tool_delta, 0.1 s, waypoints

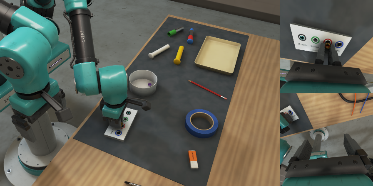R -215 490 404, 0 100 0, -49 0 -87, 94. L -60 696 572, 1 100 0, -29 0 -96, 14. Camera 723, 2 70 72, 100 -3 0

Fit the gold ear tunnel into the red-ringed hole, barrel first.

R500500500 L488500500500499502495
